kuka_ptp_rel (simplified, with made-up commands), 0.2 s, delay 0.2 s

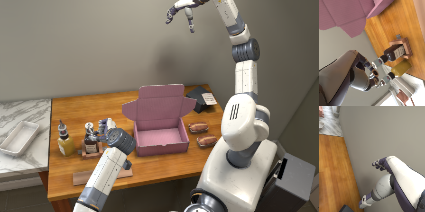R joints 141 51 -86 69 -87 107 -161, 495 -381 1355, 0 0 -100, 100 0 0, 96, tips 15 -12 123, 21 106 124, 4 106 125, -13 107 122, -28 104 102. L joints 90 47 -73 125 54 -69 -30, 562 114 1068, 85 25 -46, -13 95 29, 9, tips 16 -31 124, 15 -63 126, 6 -45 63, -10 -43 56, -22 -42 51. Torso joints 614. Base. Camera 60 585 1900, 32 -64 -70, -85 -52 9

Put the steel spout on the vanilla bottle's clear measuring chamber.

L: PTP_REL {A1 -3.37, A2 -2.73, A3 -2.25, A4 0.07, A5 -14.80, A6 -1.50, A7 4.20}
L: GRIP(0.0)
